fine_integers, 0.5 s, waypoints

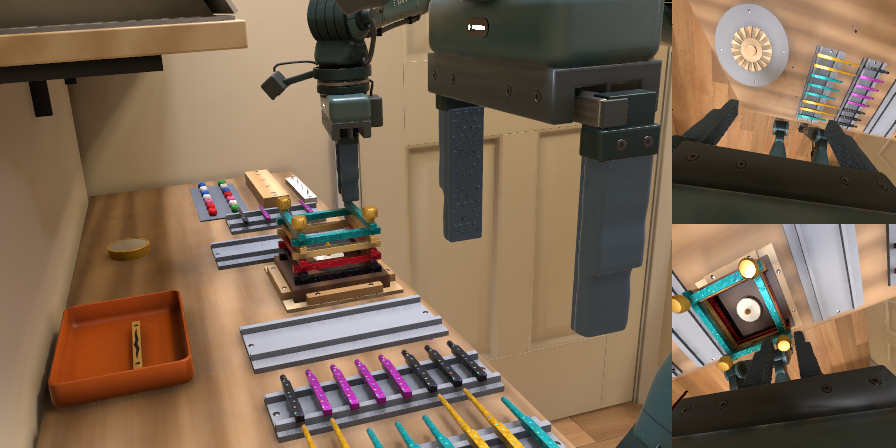R 466 -304 98, 0 0 -100, -16 -99 0, 27. L 532 207 202, 0 0 -100, 0 -100 0, 110. Base. Camera 695 470 322, -25 -91 -32, -96 28 -6
46580,-30428,9774,31275,-2533,-2,2664,53248,20689,20155,-31413,-23,-24,11000,0,0,0

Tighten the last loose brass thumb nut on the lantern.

46573,-30399,9835,27219,15618,22,2664,53247,20683,20140,-31411,-19,-22,11000,2,4,1
